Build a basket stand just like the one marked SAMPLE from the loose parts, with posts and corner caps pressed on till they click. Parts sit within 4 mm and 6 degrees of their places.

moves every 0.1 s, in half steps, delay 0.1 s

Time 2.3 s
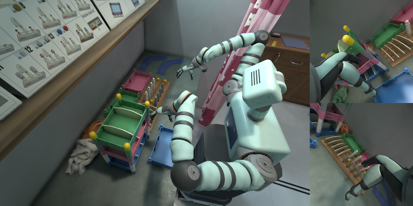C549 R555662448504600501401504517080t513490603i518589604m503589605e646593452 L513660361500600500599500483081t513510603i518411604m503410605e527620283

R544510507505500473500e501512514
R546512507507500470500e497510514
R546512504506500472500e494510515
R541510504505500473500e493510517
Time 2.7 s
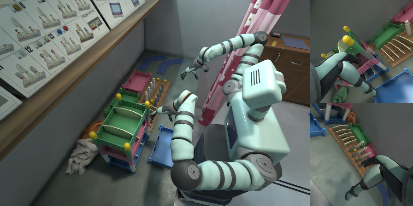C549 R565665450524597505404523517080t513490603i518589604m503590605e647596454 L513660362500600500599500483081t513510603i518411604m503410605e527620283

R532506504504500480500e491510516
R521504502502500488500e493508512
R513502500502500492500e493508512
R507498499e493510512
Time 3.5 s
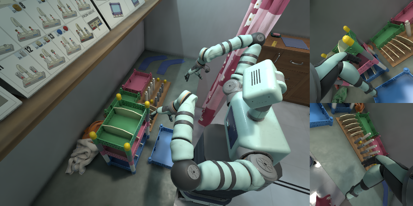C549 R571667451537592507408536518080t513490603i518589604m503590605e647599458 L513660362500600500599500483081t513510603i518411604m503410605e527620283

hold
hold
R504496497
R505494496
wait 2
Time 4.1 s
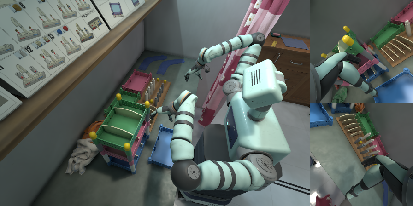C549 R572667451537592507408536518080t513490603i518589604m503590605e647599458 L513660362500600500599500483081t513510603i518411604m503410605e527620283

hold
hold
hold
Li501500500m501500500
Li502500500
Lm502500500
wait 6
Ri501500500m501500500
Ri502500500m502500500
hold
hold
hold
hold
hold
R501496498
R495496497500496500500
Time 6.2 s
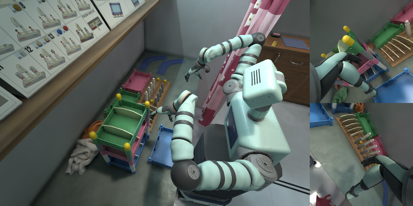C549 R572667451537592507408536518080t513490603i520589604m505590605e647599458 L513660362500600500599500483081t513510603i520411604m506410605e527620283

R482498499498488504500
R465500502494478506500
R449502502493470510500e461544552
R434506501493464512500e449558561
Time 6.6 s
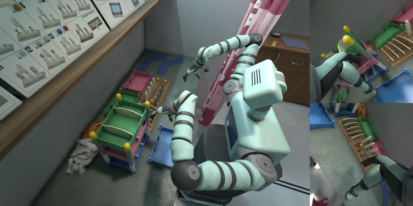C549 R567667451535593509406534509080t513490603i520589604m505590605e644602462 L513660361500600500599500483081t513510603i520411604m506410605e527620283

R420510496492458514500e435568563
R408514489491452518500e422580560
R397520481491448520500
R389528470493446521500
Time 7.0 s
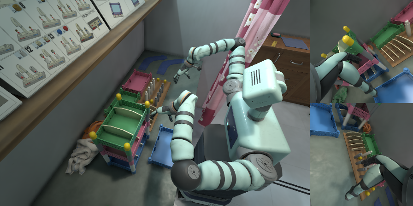C549 R549670451522597511406524476080t513490603i520589604m505590605e630617476 L513660362500600500599500483081t513510603i520411604m506410605e527620283

R387534457494446524500
R386540441494446524500
R389542427497448523500
R398544416497450523500
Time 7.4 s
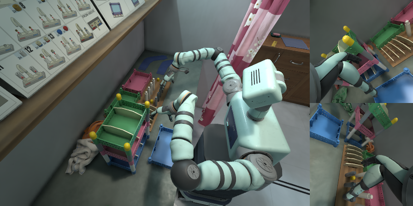C549 R523678443502599510421508439080t513490603i520589604m505590605e606638482 L513660362500600500599500483081t513510603i520411604m506410605e527620283

R408544405498454521500
R421542401500458521500
R436536400500462521500
R450530407499466518500
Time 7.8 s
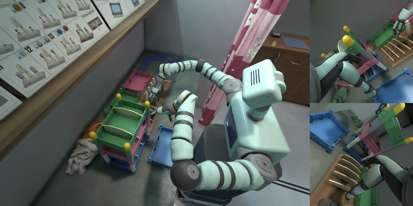C549 R501689423485599506447497415080t513490603i520589604m505590605e582657473 L513660362500600500599500483081t513510603i520411604m506410605e527620283

R464524419500472513500
R475518437502480510500
R487510457501488507500
R495502479500494504500
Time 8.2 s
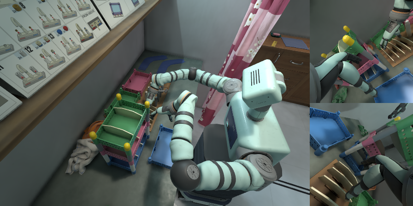C549 R492695405475597502468493406080t513490603i520589604m505590605e570665463 L513660361500600500599500483081t513510603i520411604m506410605e527620283

hold
hold
R503496499
hold
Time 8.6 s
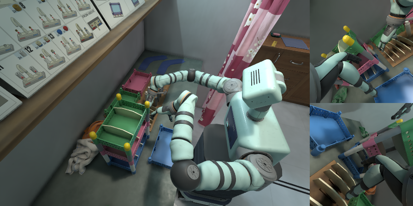C549 R491696403473596501470493405080t513490603i520589604m505590605e569666461 L513660361500600500599500483081t513510603i520411604m506410605e527620283

R498496495t500505501i500492501m500494500 L500492491
R491492491t500511501i500486501m500489500 L498484483
R477502483t500512501i500486501m500488500 L496484461500502500500
R459526471t500513500i500489500m500488500 L490488429500504500500
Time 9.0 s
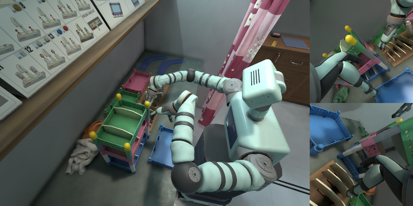C549 R489695402473596501470493405071t513497605i520579606m505582605e568666460 L512658359500600500599500483081t513510603i520411604m506410605e528619281

R453544468499500502500t500511500i500489500m500488500 L485494406500504500500
R466552475t500512500i500489500m500488500e484516471 L482496397500504500500e526532401
R484548487t500513500i500489500m500488500e490530472 L482494397500506500500
R495534497t500511500i500488500m500488500 L486492399500506500500
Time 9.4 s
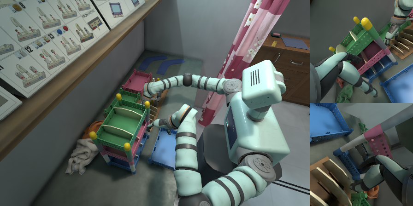C549 R480706396473596500470492405044t513510605i520565606m505568605e562670452 L509658339500600501598500479081t513510603i520411604m506410605e532623262

R503520499t500510500i500494500m500489500 L486492404498504499500
R504510500t500508500i500494500m500495500 L486494411498504499500
Rt500503500m500496500 L488498430
Rt500500499i500498500m500499500 L492502455500502500500
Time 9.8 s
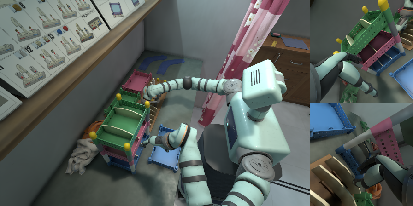C549 R480710396473596500470492405022t513522605i520556606m505557605e562674450 L505657318500600501597500475081t513510603i520411604m506410605e544627242

Rt500507498i500495499m500495499 L498504478
Rt500502500i500499500m500499500 L501506494
Rt500505499i500497499m500497499 L502504501
Rt500499501i500502500m500501500
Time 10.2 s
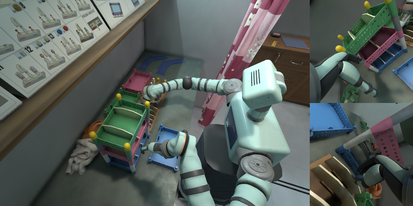C549 R480711396473596500470492405015t513525604i520553605m505554605e562674450 L504658314500600501597500475081t513510603i520411604m506410605e549629237

hold
hold
hold
R502498501 L504496502
R503498504 L505494503
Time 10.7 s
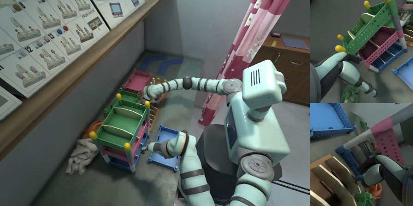C549 R480710396473596500470492405017t513524605i520555605m505555605e562674450 L504659314500600501597500475081t513510603i520411604m506410605e549629237

hold
hold
hold
R503506499
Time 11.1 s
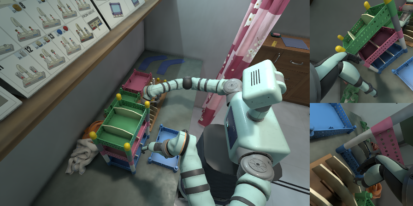C549 R480711397473596500470492405017t513524605i520555605m505555605e562674450 L504658314500600501597500475081t513510603i520411604m506410605e549629237

R502518501502502501500
R502530501
R502538501t500503500i500498500m500498500
R502532501t500505500i500495500m500496500
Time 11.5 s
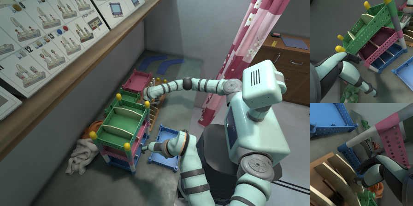C549 R480715397473596501470493405017t513524605i520555605m505555605e563677449 L504658314500600501597500475081t513510603i520411604m506410605e549629237

R503520499500500500500t500505500m500496500
R503510499t500505500i500495500m500496500
Rt500505500i500495500m500495500
Rt500505500i500495500
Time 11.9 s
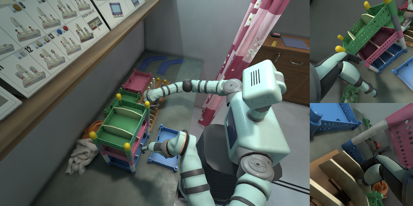C549 R480721396473596501469493405008t513529605i520550605m505551605e563679448 L504658314500600501597500475081t513510603i520411604m506410605e549629237

Rt500505500i500495500m500495500
R504496502t500502500i500494500m500495500
Rt500502499i500498499m500499500
R502494501t500507498i499497499m500499499
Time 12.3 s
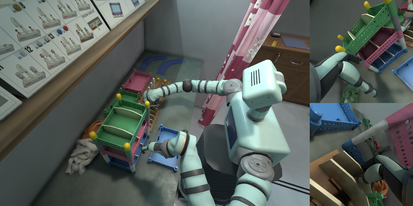C549 R480721397473596501469493405001t513532605i520546606m505546606e563679448 L504658314500600501597500475081t513510603i520411604m506410605e549629237

R502482501t501512496i499497498m500498498
R504462500t501512496i499496498
R514436499t501512496i498494498m499495498
R529418497
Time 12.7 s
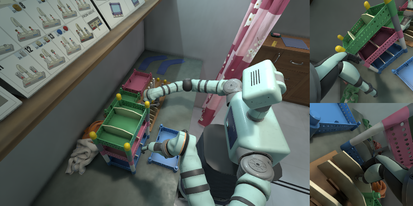C549 R480717397473596501469493405000t513534605i520546606m506547605e563678449 L504658314500600501597500475081t513510603i520411604m506410605e549629237

R558426497t501510497
R584448495
R599470497
R605484495
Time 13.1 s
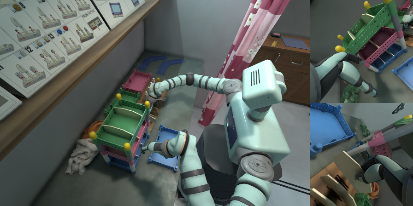C549 R491703396472596502469493405000t512533605i520545606m505546605e568671459 L504658314500600501597500475081t513510603i520411604m506410605e549629237

R607490491499498497500
R604492483
R597494463499498497500
R585496443
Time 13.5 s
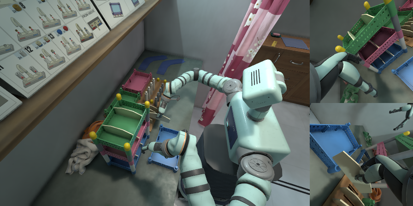C549 R514700394472596502469493405000t512533605i519545606m505546605e580669469 L504658314500600501597500475081t513510603i520411604m506410605e549629237

R560498421
R535500405498498499500
R512502397
R495502395500498500500
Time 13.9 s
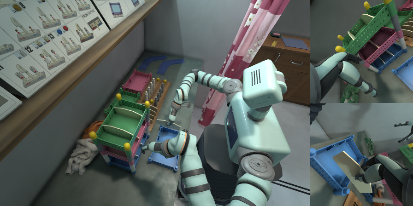C549 R527700378473596501470493405000t512533605i519545606m505546605e575672464 L504658314500600501597500475081t513510603i520411604m506410605e549629237

R490502395 L503496499
R489502397e442522410
R489506406e454524412
R493512419
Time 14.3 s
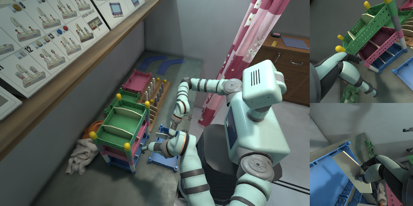C549 R525702354473596501471493405000t512533605i519545606m505546605e560676445 L504658314500600501597500475081t513510603i520411604m506410605e549629237

R498520453
R500524487
R501518503
R503510504
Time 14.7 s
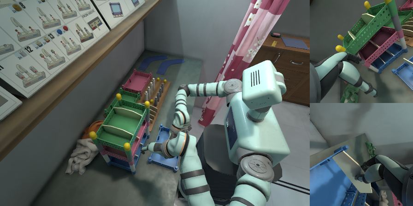C549 R524706343473596501471493405000t512533605i519545606m505546605e556680435 L504658314500600501597500475081t513510603i520411604m506410605e549629237

hold
hold
R502498501
hold
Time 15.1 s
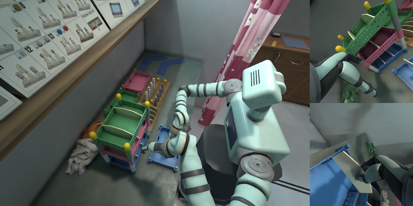C549 R524708343473596501471493405000t512533605i519545606m505546605e557681435 L504658314500600501597500475081t513510603i520411604m506410605e549629237

hold
hold
hold
R502504501499500497500
R502510501500500496500
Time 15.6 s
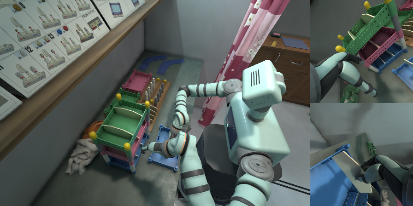C549 R524708343473596501471493405000t512533605i519545606m505546605e557681435 L504658314500600501597500475081t513510603i520411604m506410605e549629237

R502510501
R502510501
R502512501
R502512501
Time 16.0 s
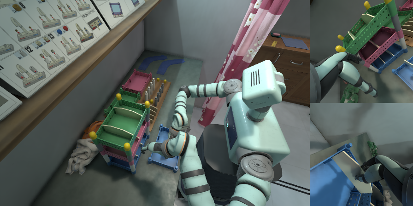C549 R524711343475597501471493405000t512533605i519545606m505546605e557683435 L504658314500600501597500475081t513510603i520411604m506410605e549629237

R502508501
R502504501
hold
R504498502
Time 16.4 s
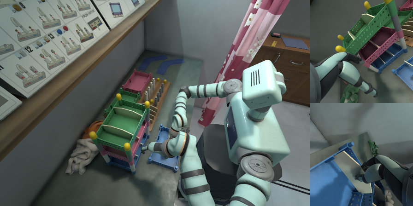C549 R523714343475597501471493405000t512533605i519545606m505546605e558684435 L504658314500600501597500475081t513510603i520411604m506410605e549629237

hold
hold
R502512501
R502526501
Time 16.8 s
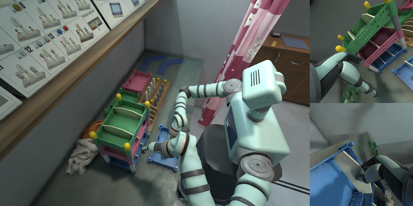C549 R523714343475597501471493405000t512533605i519545606m505546605e558684435 L504658314500600501597500475081t513510603i520411604m506410605e549629237

R502532501
R502530501
R504520502500500500500
R504510502
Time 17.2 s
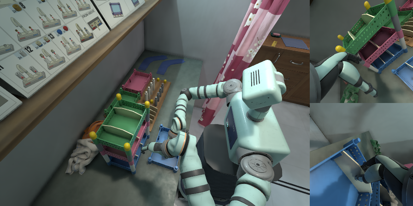C549 R523721343475597501471493405000t512533605i519545606m505546605e561688435 L504658314500600501597500475081t513510603i520411604m506410605e549629237

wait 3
Rt501508497i500495498m500497498
R502498501t500503499i500498499m500499499
Rt500499500i500501500m500501500
Rt500499500i500502500m500501500
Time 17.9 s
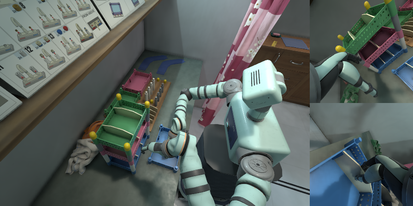C549 R524722343475597501471493405001t512533605i520546606m505546605e561689435 L504658314500600501597500475081t513510603i520411604m506410605e549629237

Rt500498500i500502500m500502500
Rt500498500i500503500m500503500
Rt500494500i499506500m500506500
Rt501492500i499508500m500508500
Rt501494499m500505500
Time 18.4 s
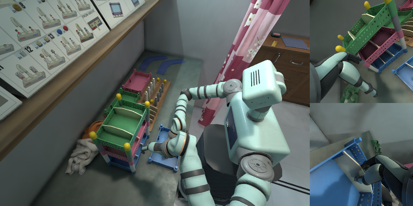C549 R524722343475597501471494405009t512528605i520550606m505551605e561689435 L504658314500600501597500475081t513510603i520411604m506410605e549629237

R502494501i501503499
R502480501
R501462503i501500500m501500500
R502434505
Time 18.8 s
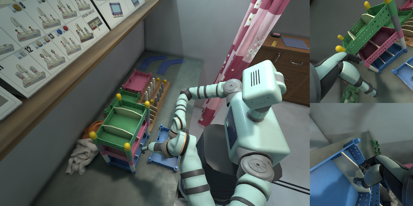C549 R524720343475597501471494405018t513524604i520555605m505555605e561688435 L504658314500600501597500475081t513510603i520411604m506410605e549629237

R500414513
R496422541
R493442573
R490470595e535480575
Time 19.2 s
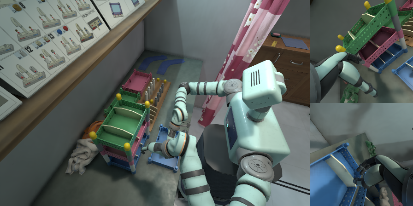C549 R522704349475597501471493405018t513524604i520555606m506555605e557678439 L504658314500600501597500475081t513510603i520411604m506410605e549629237

R485492603
R478500604
R470502602500502500500
R460504596
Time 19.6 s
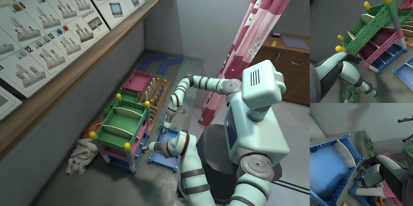C549 R518702372475597501471493405018t513524604i520555606m506555605e566674456 L504658314500600501597500475081t513510603i520411604m506410605e549629237

R447506590
R434506580501500503500
R426506571
R420506561
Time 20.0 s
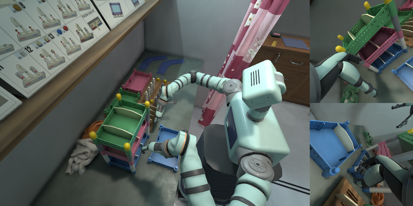C549 R505704391474597500471493405018t513524604i520555606m506555605e573672463 L504658314500600501597500475081t513510603i520411604m506410605e549629237

R416506555
R419508550
R429512544
R458518527501502503500
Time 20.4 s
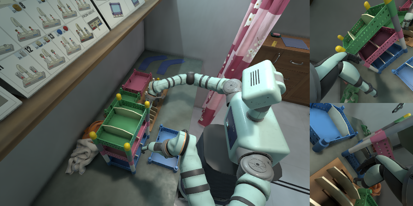C549 R487706403474597500471493405018t513524604i520555606m506555605e568671459 L504658314500600501597500475081t513510603i520411604m506410605e549629237

R486524509
R500518500
R503508499
R503502499
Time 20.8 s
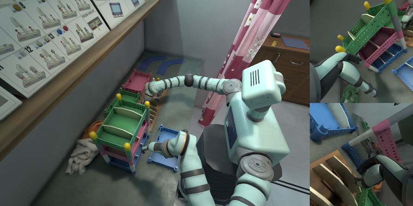C549 R483711406474596501470492405018t513524604i520555606m506555605e566674456 L504658314500600501597500475081t513510603i520411604m506410605e549629237

hold
hold
hold
R503506499
R503516499
